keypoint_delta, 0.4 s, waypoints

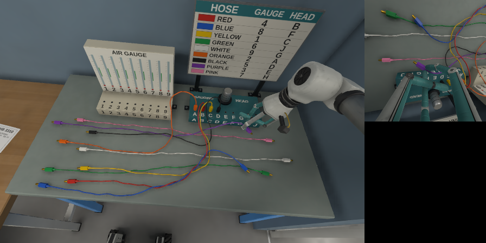R 285 587 359, -20 97 12, -82 -24 52, 34, tips 0 53 154, 7 3 200, -8 3 200. Base. Camera 692, 5 84 54, 100 -6 0

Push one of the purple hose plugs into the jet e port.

R505510503414461594457419593t500500500i486498495m513498496 B500500500
